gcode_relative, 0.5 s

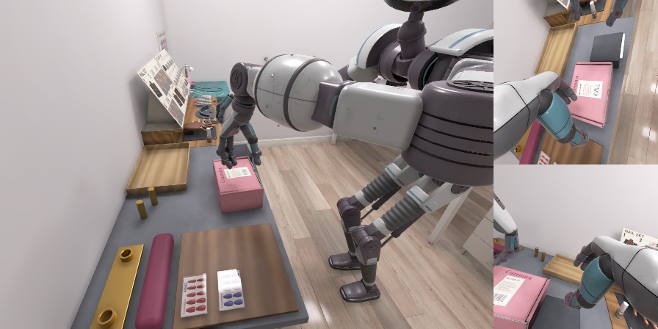R 716 -67 1005, 35 33 -88, 92 6 39, 70, tips 21 13 153, 30 103 155, 5 103 155. L 678 189 981, -25 30 -92, -75 54 38, 80, tips 21 -7 153, 30 -107 154, 6 -108 154. Base. Camera 696 833 1375, -4 -84 -54, -100 4 0

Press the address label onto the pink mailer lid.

T2 G91 G1 X27.4 Y-32.1 Z-46.8 A3.6 B3.3 C-2.8 S80.2
T2 M100 (thumb) 0.0 1.9 0.0
T2 M100 (index) 0.0 -3.3 0.0
T2 M100 (middle) 0.0 0.3 0.0
